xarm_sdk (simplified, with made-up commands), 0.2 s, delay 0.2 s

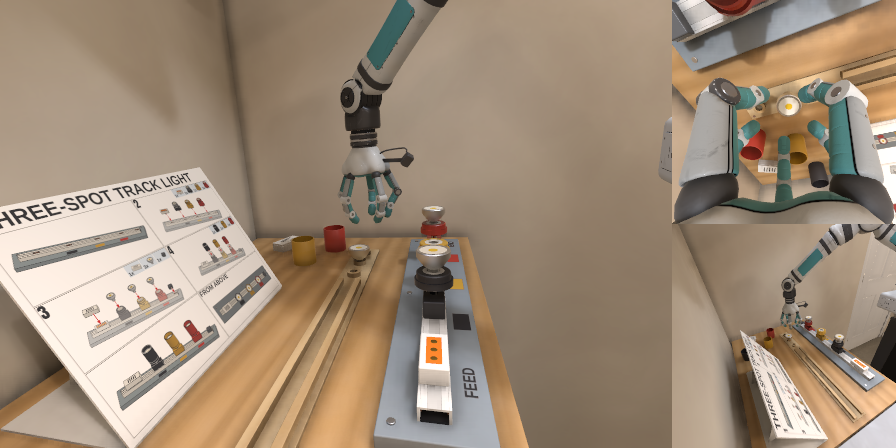R 628 -260 127, -1 0 -100, 86 51 -1, 65, tips 0 -40 146, 38 -13 146, 24 33 146, -24 33 147, -39 -13 146. Base. Camera 314 497 318, 45 -86 -25, -89 -45 -8
arm.set_servo_cartesian([628.0, -260.5, 127.4, -179.6, -0.3, 120.7])
arm.set_gripper_position(349)
arm.move_thumb(0.0, -40.3, 146.1)
arm.move_index(38.1, -12.5, 146.1)
arm.move_middle(23.7, 32.9, 146.5)
arm.move_ring(-23.9, 32.9, 146.7)
arm.move_little(-38.7, -13.0, 146.2)
base.move(0.0, 0.0, 0.0)

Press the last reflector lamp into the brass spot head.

arm.set_servo_cartesian([654.9, -252.8, 78.2, -180.0, -0.1, 120.7])
arm.set_gripper_position(350)
arm.move_thumb(0.0, -40.4, 146.1)
arm.move_index(38.8, -12.4, 146.1)
arm.move_middle(23.8, 32.7, 146.5)
arm.move_ring(-23.9, 32.7, 146.8)
arm.move_little(-38.7, -13.0, 146.1)
